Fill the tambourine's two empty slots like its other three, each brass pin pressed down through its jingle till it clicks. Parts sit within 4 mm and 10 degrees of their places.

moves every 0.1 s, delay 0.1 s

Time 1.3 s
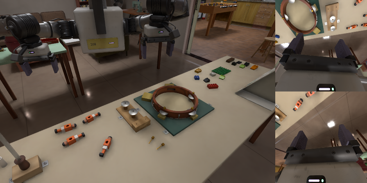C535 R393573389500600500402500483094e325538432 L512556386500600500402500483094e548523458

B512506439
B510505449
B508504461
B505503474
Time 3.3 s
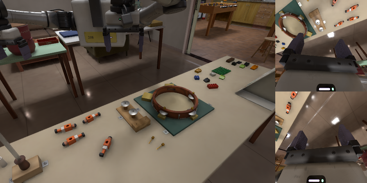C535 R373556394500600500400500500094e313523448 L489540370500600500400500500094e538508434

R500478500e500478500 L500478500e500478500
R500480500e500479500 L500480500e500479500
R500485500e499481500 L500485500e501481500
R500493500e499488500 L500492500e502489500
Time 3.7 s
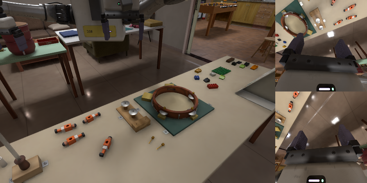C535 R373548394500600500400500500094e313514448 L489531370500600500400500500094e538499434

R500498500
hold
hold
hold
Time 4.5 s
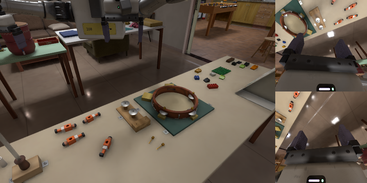C535 R373548394500600500400500500094e313513448 L488538373500600500400500500094e542501435

L497549523
L496550524
L496550524
L496550524e512518503
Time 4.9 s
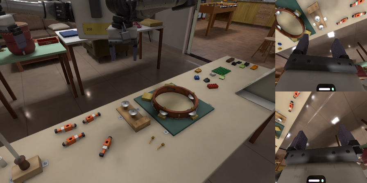C535 R373548394500600500400500500094e313513448 L487560383500600500400500500063e549510436

L496550524
L497550523
L496550523
L496550522
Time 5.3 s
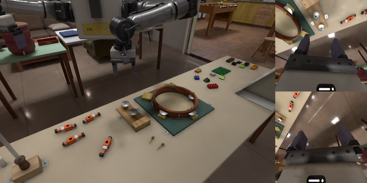C535 R373548394500600500400500500094e313513448 L485581393500600500400500500063e552518437

L497550522500501500500e501521498
L497551522e500520498
L496551522
L496551522
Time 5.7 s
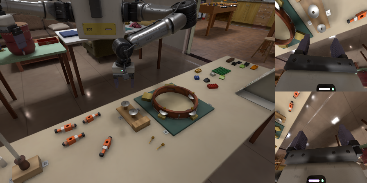C535 R373548394500600500400500500094e313513448 L483603402500600500400500501063e552528436

L497547521
L498544518
L498533512
L499521506e495511498
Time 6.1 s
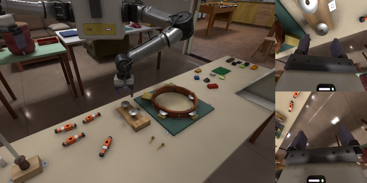C535 R373548394500600500400500500094e313513448 L482621410500600500400500501063e551539435

L499509502e498503499
L500503500e498501499
Le500500500
hold
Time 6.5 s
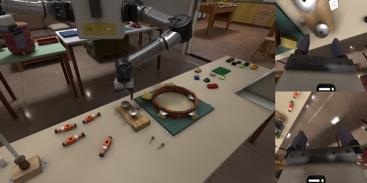C535 R373548394500600500400500500094e313513448 L482624410500600500400500501063e550540435

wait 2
L500505501
L501511501
L501516500
L500517500
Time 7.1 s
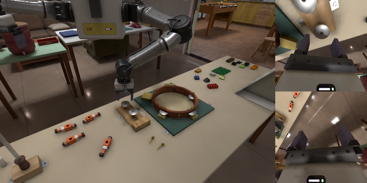C535 R373548394500600500400500500094e313513448 L482626411500600500400500501063e550541435

L500514500
L500509500500500500460
L500505500500500500460
L500502500500500500460
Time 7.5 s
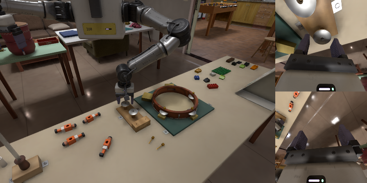C535 R373548394500600500400500500094e313513448 L482632411500600500400500501063e549545435

hold
L500500500500500500460
L500500500500500500460
L500500500500500500490
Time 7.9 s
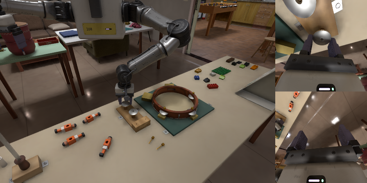C535 R373548394500600500400500500094e313513448 L482632411500600500400500501047e549545435

L499500500500500500490
L499500500500500500490
L500500500
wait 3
L500494500
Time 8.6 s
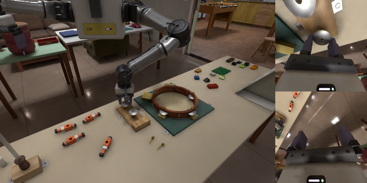C535 R373548394500600500400500500094e313513448 L482632411500600500400500501047e549545435

L500488500
L500479500e504484500
L502475502
L510476506
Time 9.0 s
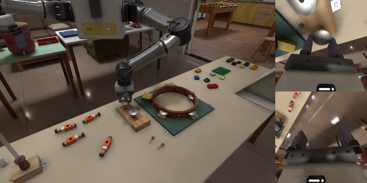C535 R373548394500600500400500500094e313513448 L482626411500600500400500501047e551540435

L519481512
L530489521
L538495527
L543499530
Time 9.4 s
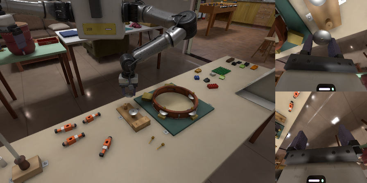C535 R373548394500600500400500500094e313513448 L492619417500600500400500501047e563536445

L545499531e537494541
L545499531
L544500530
L544502531
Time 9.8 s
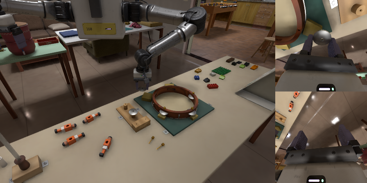C535 R373548394500600500400500500094e313513448 L510618430500600500400500501047e578535464

L544504531e530506561
L544506530
L544507530
L543507529
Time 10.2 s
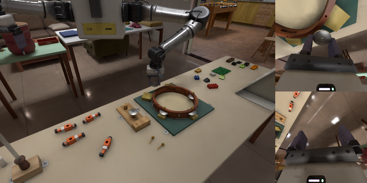C535 R373548394500600500400500500094e313513448 L529620443500600500400500501047e588536490

L543508530
L542509529
L538510526
L527514518
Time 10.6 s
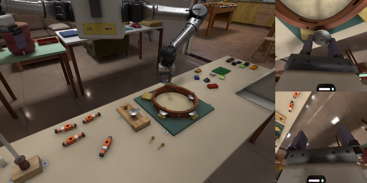C535 R373548394500600500400500500094e313513448 L547624456500600500400500501047e591535512

L515518509
L506517503
L501513500
L500507500
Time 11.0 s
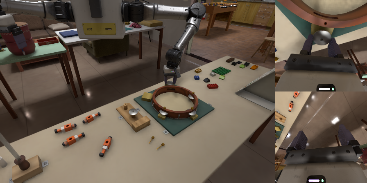C535 R373548394500600500400500500094e313513448 L552631460500600500400500501047e591535513

hold
hold
L500501497
L500503493
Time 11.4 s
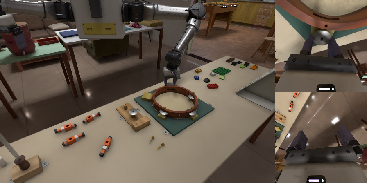C535 R373548394500600500400500500094e313513448 L552632460500600500400500501047e591536512

L500504488
L500503486
L500502488
L500501491500500500510
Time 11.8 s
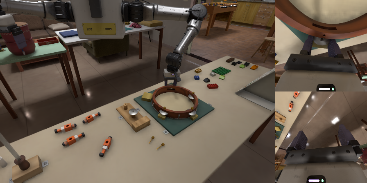C535 R373548394500600500400500500094e313513448 L552633455500600500400500501047e590536506

L500500495500500500506
L500499497
L500500499
hold
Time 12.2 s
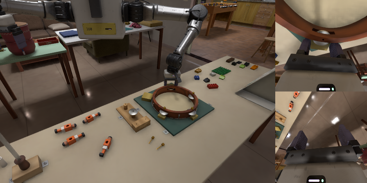C535 R373548394500600500400500500094e313513448 L552633453500600500400500501057e590537505

hold
L500500501
L500500507
L500500513
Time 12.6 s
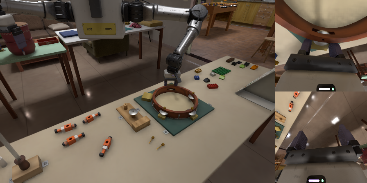C535 R373548394500600500400500500094e313513448 L552633454500600500400500501053e590536506

L500500516
L500500514500500500481
L500500509
hold
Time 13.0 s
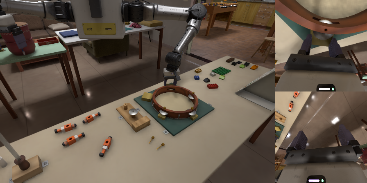C535 R373548394500600500400500500094e313513448 L552633460500600500400500501053e591536510

L500500498
L500500495
L500500492
L500500491
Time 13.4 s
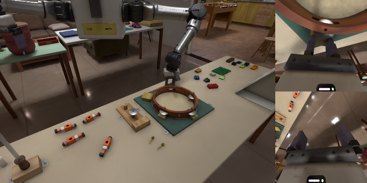C535 R373548394500600500400500500094e313513448 L552634459500600500400500501034e591536510

L500500492
L500500494
L500500497
hold
